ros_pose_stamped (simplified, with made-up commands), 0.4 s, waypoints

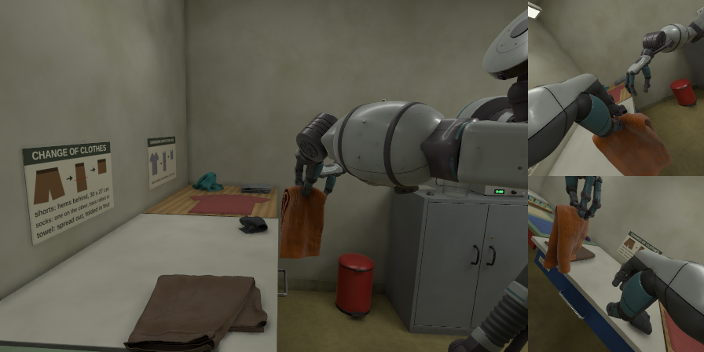R 647 -232 1025, 38 18 -91, 82 38 42, 40, tips 22 28 153, 30 89 154, 6 89 154. L 698 18 1121, 7 -42 -91, -15 89 -42, 2, tips 21 -42 154, 31 -64 155, 6 -64 155. Base. Camera 769 880 1291, 6 -98 -16, -100 -6 2
right_pose: {position: {x: 0.6473, y: -0.2324, z: 1.0248}, orientation: {x: 0.525, y: 0.824, z: 0.183, w: 0.113}}
right_gripper: {position: 0.0403}
right_thumb: {thumb_x: 0.0216, thumb_y: 0.0279, thumb_z: 0.1530}
right_index: {index_x: 0.0300, index_y: 0.0886, index_z: 0.1543}
right_middle: {middle_x: 0.0059, middle_y: 0.0886, middle_z: 0.1541}
left_pose: {position: {x: 0.6984, y: 0.0182, z: 1.1211}, orientation: {x: -0.081, y: 0.973, z: -0.215, w: 0.019}}
left_gripper: {position: 0.0015}
left_thumb: {thumb_x: 0.0210, thumb_y: -0.0423, thumb_z: 0.1539}
left_index: {index_x: 0.0309, index_y: -0.0643, index_z: 0.1555}
left_middle: {middle_x: 0.0065, middle_y: -0.0642, middle_z: 0.1549}
base: {forward: 0.0000, left: 0.0000, turn_left: 0.000}

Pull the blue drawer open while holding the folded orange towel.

right_pose: {position: {x: 0.6470, y: -0.2323, z: 1.0250}, orientation: {x: 0.525, y: 0.824, z: 0.183, w: 0.113}}
right_gripper: {position: 0.0402}
right_thumb: {thumb_x: 0.0215, thumb_y: 0.0280, thumb_z: 0.1530}
right_index: {index_x: 0.0297, index_y: 0.0891, index_z: 0.1548}
right_middle: {middle_x: 0.0059, middle_y: 0.0893, middle_z: 0.1539}
left_pose: {position: {x: 0.6984, y: 0.0182, z: 1.1213}, orientation: {x: -0.081, y: 0.973, z: -0.216, w: 0.019}}
left_gripper: {position: 0.0000}
left_thumb: {thumb_x: 0.0260, thumb_y: -0.0824, thumb_z: 0.1366}
left_index: {index_x: 0.0280, index_y: -0.0367, index_z: 0.1426}
left_middle: {middle_x: 0.0068, middle_y: -0.0520, middle_z: 0.1485}
